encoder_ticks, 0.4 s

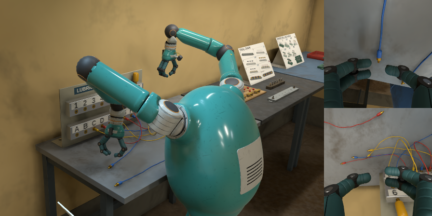R joints 106 78 -62 99 108 -107 -40, 452 -278 303, 5 0 -100, 1 100 0, 24, tips 0 -21 129, 12 20 130, -12 20 130. L joints 127 54 -127 124 102 -60 95, 350 205 52, -8 25 -97, -96 -29 1, 24, tips 0 22 129, 12 -20 130, -12 -20 130. Torso joints 468. Base. Camera -756 1201 861, 60 -72 -36, -75 -65 5
3254,2933,1337,3172,3279,836,1591,24,0,-21,129,12,20,130,-12,20,130,3498,2659,602,3457,3214,1366,3134,24,0,22,129,12,-20,130,-12,-20,130,468,0,0,2048

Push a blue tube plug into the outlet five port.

3247,2929,1333,3169,3276,841,1588,24,0,-21,129,12,20,130,-12,20,130,3446,2640,611,3442,3175,1377,3156,24,0,22,129,12,-20,130,-12,-19,130,470,0,0,2048
